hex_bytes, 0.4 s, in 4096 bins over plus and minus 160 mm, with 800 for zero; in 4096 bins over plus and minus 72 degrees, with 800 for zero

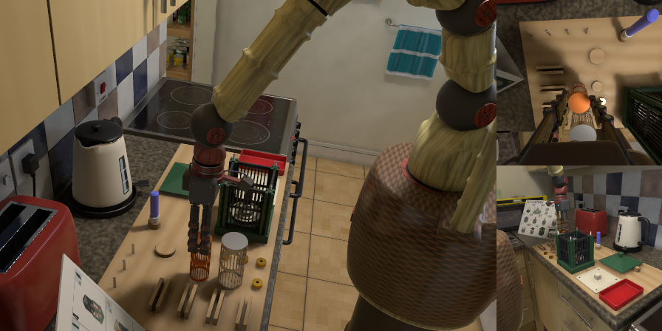R -27 696 782, -1 100 0, 16 0 99, 43. Camera 1738, 6 54 84, 99 -11 0

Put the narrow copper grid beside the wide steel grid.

8007FA833800800800BF5
